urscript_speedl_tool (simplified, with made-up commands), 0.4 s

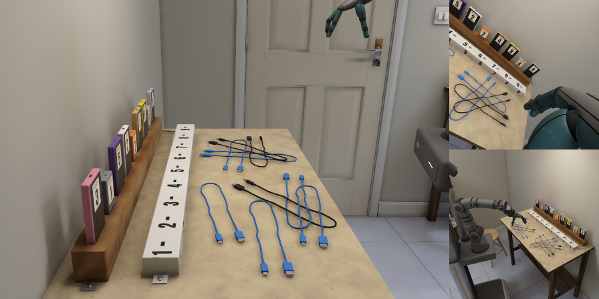R 338 72 1193, 0 100 0, -97 0 23, 81, tips 13 -10 103, 18 89 104, 3 90 105. Base. Camera 1243, 0 33 95, 100 -1 0

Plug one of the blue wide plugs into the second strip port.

speedl(in_tool([0.001, 0.000, 0.000, 0.00, 0.00, 0.00]), a=5)
rq_move(0)
set_thumb([0.000, 0.000, 0.000])
set_index([0.000, 0.000, 0.000])
set_middle([0.000, 0.000, 0.000])
set_base([0.113, 0.195, 0.171])
